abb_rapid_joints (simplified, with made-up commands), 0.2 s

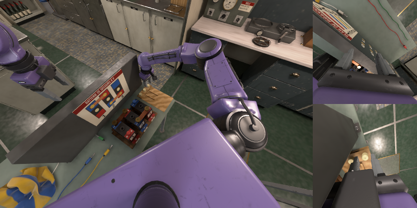R joints 97 31 58 75 -55 -76 39, 583 -205 49, -1 0 -100, 36 -93 0, 36. L joints 116 46 81 97 -30 -120 -27, 501 198 323, 0 0 -100, 88 -48 0, 66. Torso joints 818. Base. Head -27 62. Camera 107 -30 665, 42 -22 -88, -46 -89 0
T_ROB_R: MoveAbsJ [96.5,31.3,57.8,75.2,-54.5,-75.6,38.8], v10, fine, tool0;
T_ROB_R: g_MoveTo 36.4;
T_ROB_L: MoveAbsJ [116.4,46.5,80.7,97.3,-29.8,-120.5,-26.7], v10, fine, tool0;
T_ROB_L: g_MoveTo 65.9;
Set_torso [818.0];
Set_base [0.0,0.0,0.0];
Set_head [-27.5,61.9];

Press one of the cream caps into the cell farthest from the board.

T_ROB_R: MoveAbsJ [94.7,30.7,57.1,74.3,-56.4,-72.5,37.9], v80, fine, tool0;
